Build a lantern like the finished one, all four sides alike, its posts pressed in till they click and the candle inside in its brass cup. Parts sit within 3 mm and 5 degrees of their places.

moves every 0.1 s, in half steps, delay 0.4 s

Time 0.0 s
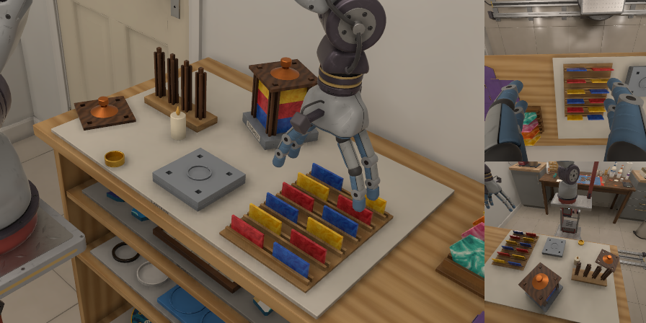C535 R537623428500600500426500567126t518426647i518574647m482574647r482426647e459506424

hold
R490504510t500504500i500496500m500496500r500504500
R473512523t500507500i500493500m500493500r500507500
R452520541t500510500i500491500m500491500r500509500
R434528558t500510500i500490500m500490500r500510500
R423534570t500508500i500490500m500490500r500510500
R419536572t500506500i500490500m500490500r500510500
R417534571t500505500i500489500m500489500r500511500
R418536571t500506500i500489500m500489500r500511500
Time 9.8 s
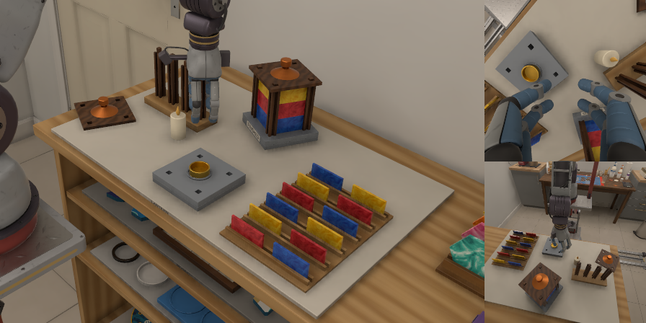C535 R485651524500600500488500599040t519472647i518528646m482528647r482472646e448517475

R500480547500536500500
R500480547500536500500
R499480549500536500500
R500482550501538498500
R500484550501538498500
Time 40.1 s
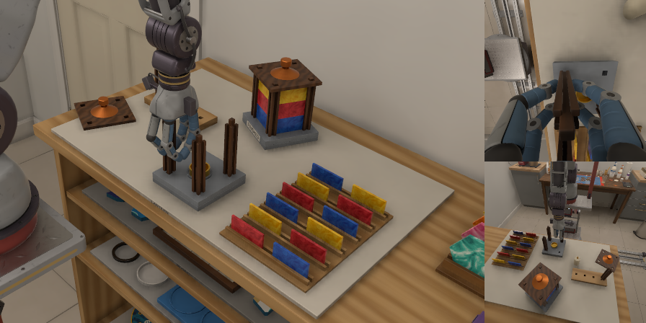C535 R473661497500600500568500574013t518486646i518515646m482504647r482494646e448512468

R500526497
R501532498
R500532500
R500532500
R500530500
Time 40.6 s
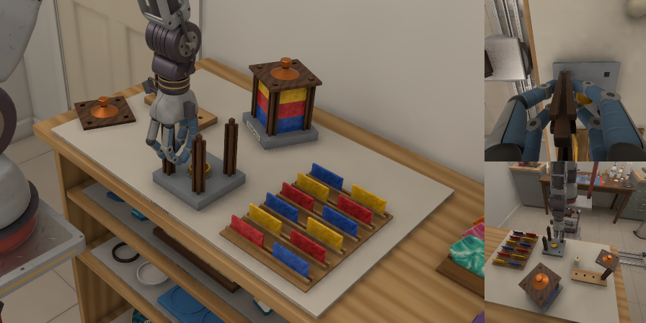C535 R473664497500600500568500574013t518485645i518513644m482504647r482494646e449514469

R501532498
hold
hold
R500520500
R500508500
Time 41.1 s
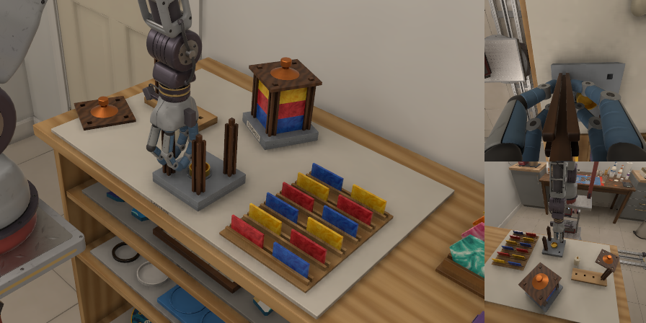C535 R473667497499600501568500574013t518484645i518513644m482504647r482494646e451516471

R501500498
R501494498
R500494500
hold
hold
R500496500t500507498i500491497m500489495r500511495
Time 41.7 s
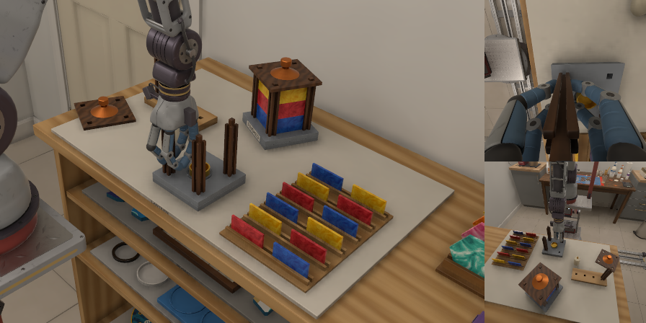C535 R473666497500600500568500574013t518484646i518513645m482504647r482494646e451516471

R500494500t501500500i500499500m500499500r500501500
Rt500499500i500501500m500501500r500499500
hold
Rt500500499i500500499m500500499r500500499
Rt500499499i500501499m500501499r500499499
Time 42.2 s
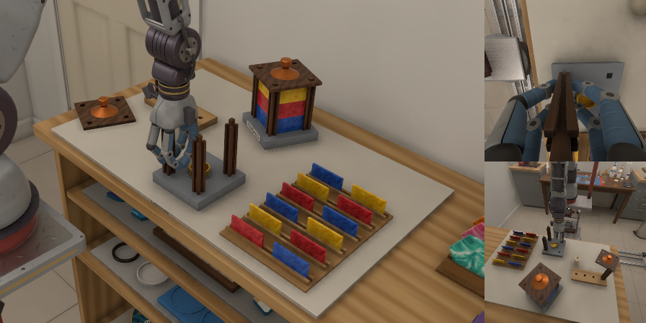C535 R473666497500600500568500574014t518484646i518514645m482504647r482494647e450516471

Rt500495500i500505500m500504500r500495500
Rt500491500i500510501m500511500r500489500
Rt500489500i500512501m500517500r500483500
Rt500492500i500510501m500517500r500485500
Rm500512500
R500496500t500500501i500502500
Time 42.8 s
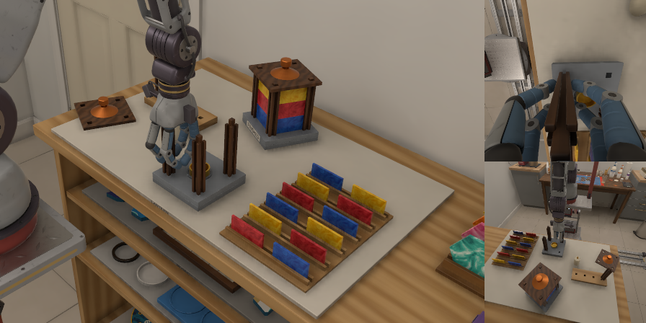C535 R473665497500600500568500574024t519479646i518518645m482509647r482489646e450515471

R500478500t500502500i500499500
R500454500
R500424503t500502500
R499404504
R497394508
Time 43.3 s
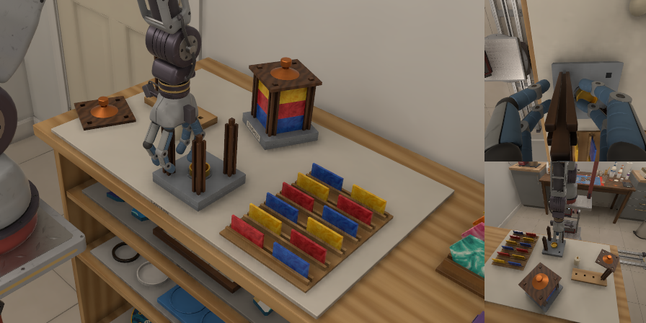C535 R473665497500600500568500574044t519469646i518529646m482527647r482473647e450515470

R494398515
R487424535
R477456558
R466484582
R460496595
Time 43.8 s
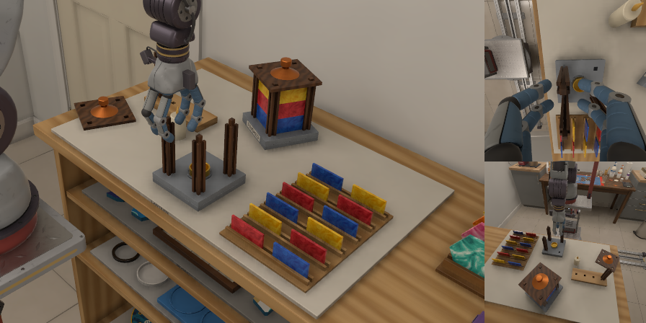C535 R473644498500600500568500574040t519472647i518528646m482528647r482472647e438504458

R461504603
R462504604
R466504607
R473504607
R482504608
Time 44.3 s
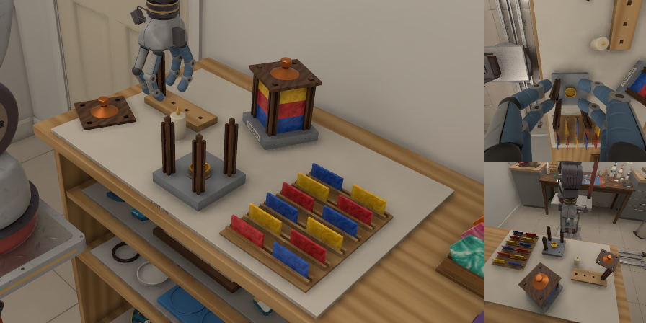C535 R466633515500600499568500574040t519472647i518528646m482528647r482472647e431502460

R488502610
R493502610
R498504610
R503504610
R506504609
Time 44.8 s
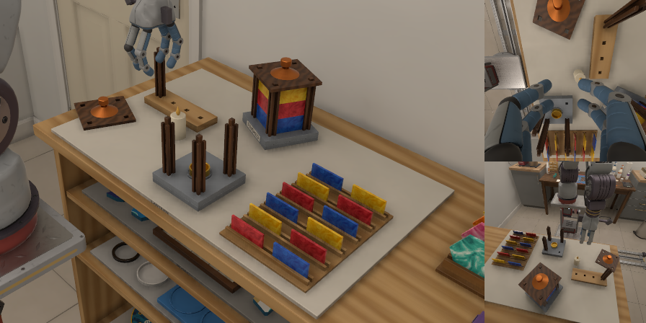C535 R457634547500600499568501574040t519472647i518528646m482528647r482472647e430514480

R506512596
R504522575
R502528544
R501530518
R501520506
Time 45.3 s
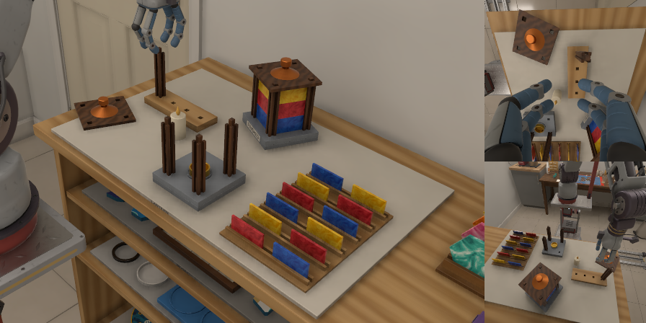C535 R457634573500600499568501574040t519472647i518528646m482528647r482472647e431527495

R500508500
hold
hold
R502516501t500502500i500499500m500498500r500502500
R502536501t500505500i500496500m500495500r500505500
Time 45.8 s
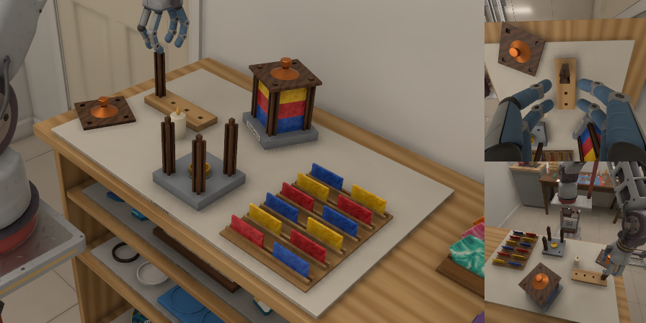C535 R458641584500600500568500574040t519472647i518528646m482528647r482472647e432537503

R500560500t500505500i500496500m500495500
R500572500t500505500i500496500m500495500r500505500
R500574500t500505500i500496500m500495500r500505500
R500566500t500505500i500496500m500495500r500505500
R498548499t500505500i500496500m500495500r500505500
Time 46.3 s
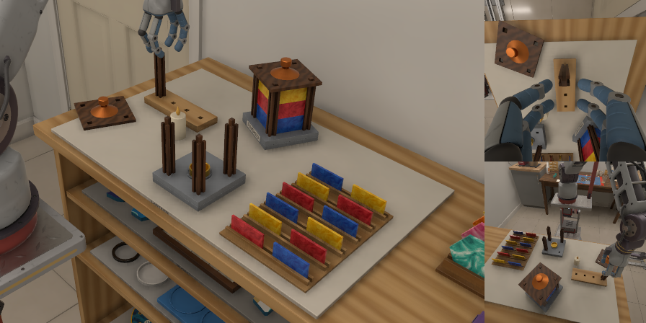C535 R458645584500600500568500574036t519474647i518527646m482526647r482474647e433539504

R498532499t500505500i500496500m500495500r500505500
R500514500t500505500i500496500m500495500r500505500
Rt500505500i500496500m500495500r500505500
Rt499500500i500501500m500495500r500505500
Rt500499500m500495500r500505500
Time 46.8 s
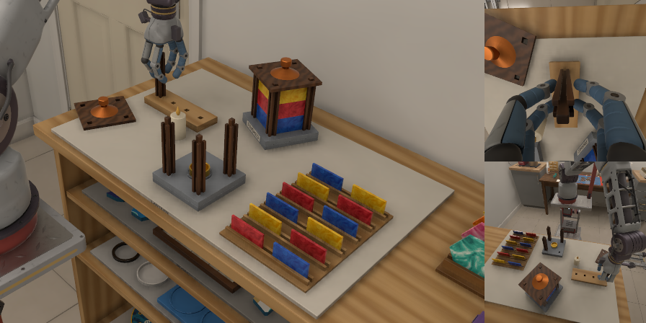C535 R458663584500600500568500574021t519483647i518520646m482518647r482482647e434548510

Rm500495500r500505500
Rm500495500r500505500
Rm500494500r500505500
Rt500505499i500495499m500495498r500505498
Rt500511496i500487496m500488494r500512494
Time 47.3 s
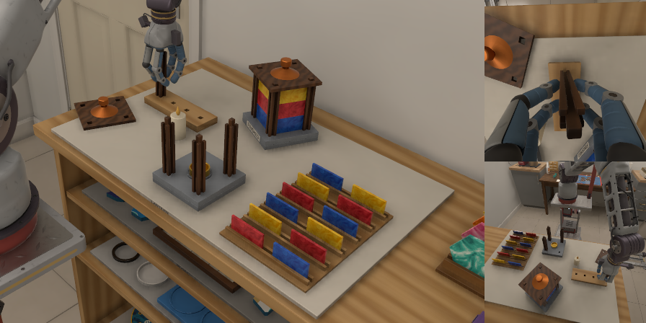C535 R458664584500600500568500574018t518485647i518520647m482511647r482489647e435548510

Rt500502499i500499500m500497499r500503499
Rt500505497i500492497m500490496r500509496
Rt500510495i500484494m500483492r500516492
Rt500513494i500480492m500479489r500521489
hold
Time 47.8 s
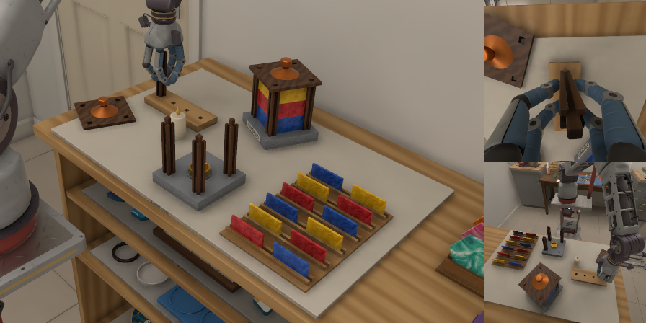C535 R458664584500600500568500574015t519488647i518518646m482506646r482494646e435548510

hold
R500484500
R501466498
R510446487
R522440474
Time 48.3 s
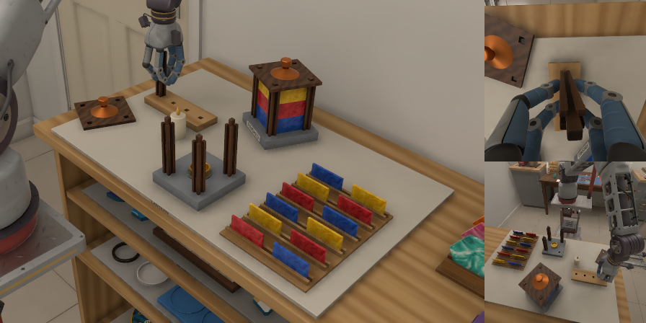C535 R458664584500600500568500574013t519488646i518517646m482505646r482494646e434548510

R540450450
R554468431
R561484421
R561494418
R557500413
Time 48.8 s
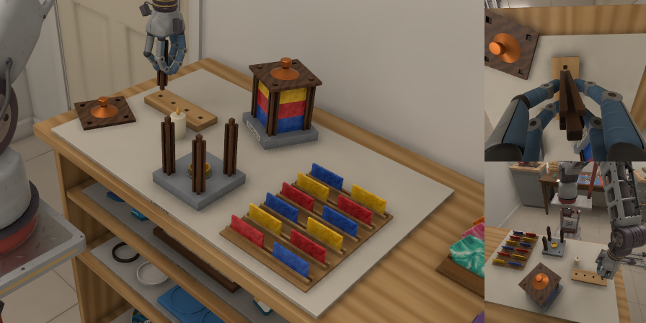C535 R461652580500600500568500574013t519488646i518517646m482505646r482494646e436538503

R551500411
R545500409
R539502404
R531502401
R524500401
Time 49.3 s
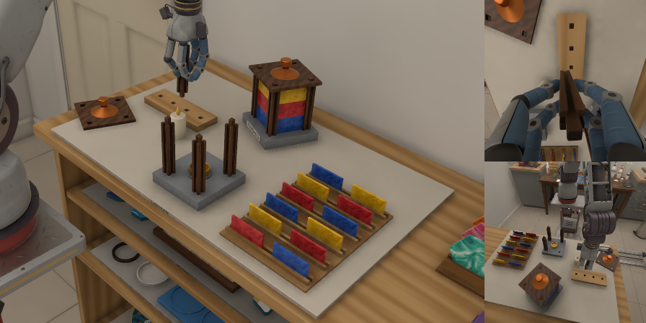C535 R475650561500600500568500574013t519488646i518517646m482505646r482494646e442530493

R518502399
R514508401
R513518412
R510528430
R507532458
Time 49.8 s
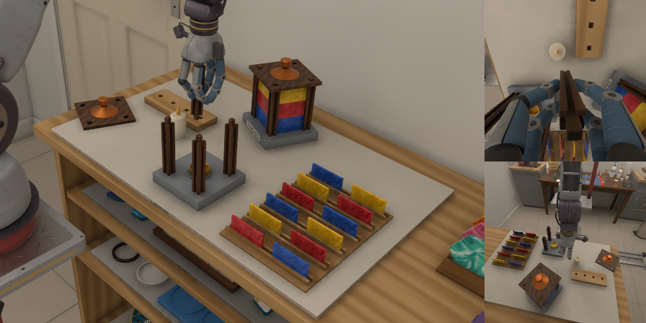C535 R485650535500600500568500574013t519488646i518517646m482505646r482494646e447520480

R503528482
R500518497
hold
hold
hold
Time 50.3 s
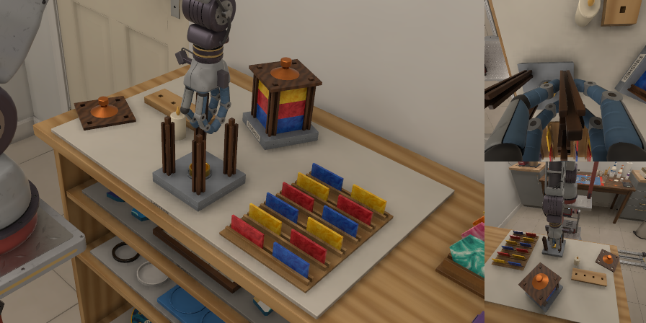C535 R488655514500600500568500574013t519488646i518517646m482505646r482494646e451517472

R503502500
R503506500
R503510500
R502510501
R500510500
R500510500
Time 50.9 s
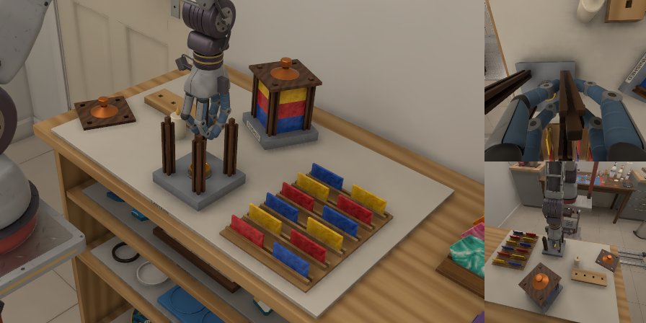C535 R488658514500600500568500574013t519488646i518517646m482505646r482494646e452518473

R500508500
hold
hold
R498510499
R497518498
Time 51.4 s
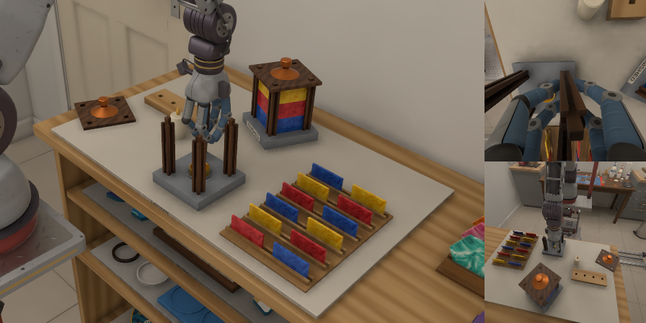C535 R489660514500600500568500574013t519488646i518517646m482505646r482494646e454520474

R497524498
R498526496
R500534497
R498534499
R498534499
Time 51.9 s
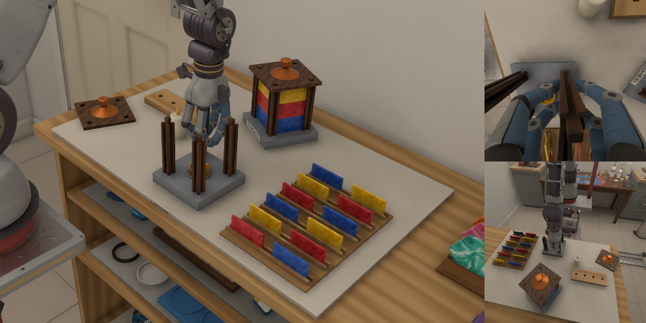C535 R488662514500600500568500574013t519488646i518517645m482505646r482494646e454521475

R500530497
R500530500
R500530500
hold
hold
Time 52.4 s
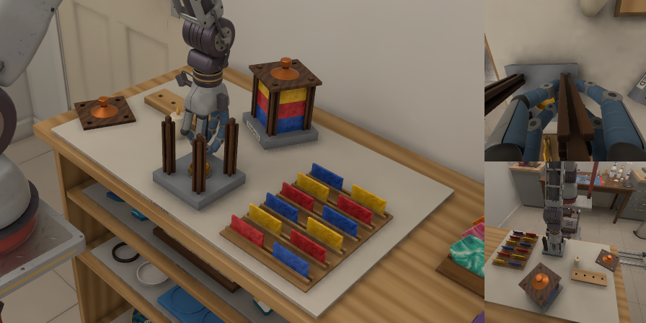C535 R488667513500600501568499574013t519488645i518517645m482505646r482494646e456523477

R502518501
R502508501
R500500500
R500494500496500502500
R500494500
hold
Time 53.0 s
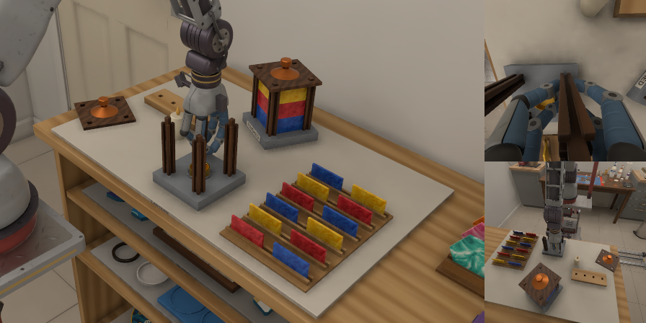C535 R488667513501600502567498574013t519488645i518517645m482505646r482494646e456523476

hold
R502494501t500507498i500491497m500490496r500510496
Rt500501500i500500501m500499500r500501500
Rt500500499i500501500m500501500r500499500
R500496500t500500499
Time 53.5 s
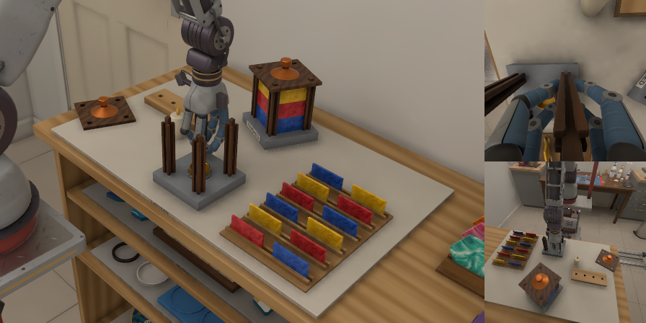C535 R488666513500600500567499574013t519488646i518517646m482505646r482494646e456522476

Rt500500499i500501499m500500499r500500499
Rt500500499m500501499r500499499
Rt500496500i500505500m500504500r500496500
Rt500491500i500509500m500511500r500488500
Rt500488500i500511500m500517500r500484500
